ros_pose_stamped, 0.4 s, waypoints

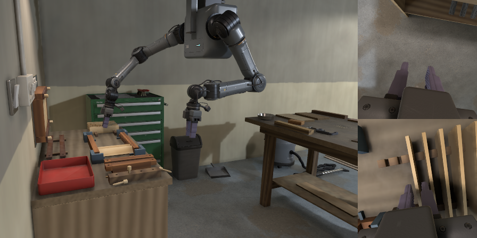R 525 -392 55, 25 -1 -97, -2 -100 0, 18. L 227 260 126, 11 3 -99, -4 -100 -4, 35. Base. Camera 819 1388 458, -42 -89 -20, -91 42 2
right_pose: {position: {x: 0.5249, y: -0.3920, z: 0.0551}, orientation: {x: 0.992, y: -0.010, z: 0.124, w: 0.002}}
right_gripper: {position: 0.0179}
left_pose: {position: {x: 0.2271, y: 0.2605, z: 0.1257}, orientation: {x: -0.998, y: 0.019, z: -0.053, w: 0.018}}
left_gripper: {position: 0.0345}
base: {forward: 0.0000, left: 0.0000, turn_left: 0.000}

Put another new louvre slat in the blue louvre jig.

right_pose: {position: {x: 0.5248, y: -0.3920, z: 0.0477}, orientation: {x: 0.992, y: -0.010, z: 0.125, w: 0.002}}
right_gripper: {position: 0.0000}
left_pose: {position: {x: 0.2272, y: 0.2602, z: 0.1257}, orientation: {x: -0.998, y: 0.019, z: -0.053, w: 0.018}}
base: {forward: 0.0000, left: 0.0001, turn_left: 0.000}
